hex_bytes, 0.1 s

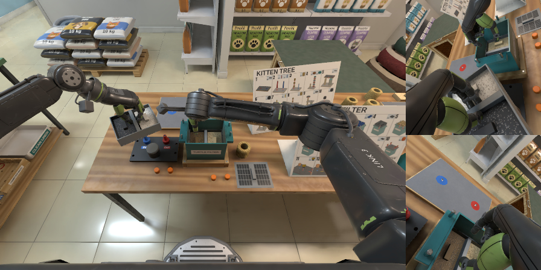R -25 501 435, 0 100 0, 0 0 100, 28, tips 15 16 124, 15 75 125, 6 43 74, -10 40 66, -22 39 59. L -241 449 415, 0 100 -1, -87 0 -50, 7, tips 14 -35 124, 23 -57 125, 6 -57 125, -10 -43 56, -22 -42 51. Base. Head 0 52. Camera 681, 0 79 61, 100 0 0

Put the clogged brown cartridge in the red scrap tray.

8007FC819800800800B488017DD8057FD8308018008008008017FE811800800800800800800800800800FFF800800800800800800800800800800800800800800800800800800800800
